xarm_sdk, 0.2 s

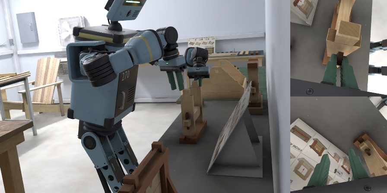R 414 -279 297, 12 8 -99, -82 58 -6, 36. L 415 132 197, -2 -58 -82, -100 3 0, 9. Base. Camera 739 -1560 561, -33 92 -22, 94 32 -9
right.set_servo_cartesian([413.8, -278.9, 297.0, -176.8, 7.9, -124.8])
right.set_gripper_position(279)
left.set_servo_cartesian([415.2, 131.8, 196.8, -179.9, -35.2, -92.0])
left.set_gripper_position(69)
base.move(0.0, 0.0, 0.0)

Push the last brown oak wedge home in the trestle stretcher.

right.set_servo_cartesian([414.0, -279.2, 297.1, -176.8, 7.9, -124.8])
left.set_servo_cartesian([415.1, 122.8, 187.8, -179.9, -35.1, -91.9])
left.set_gripper_position(1)
base.move(0.0, -0.1, 0.0)
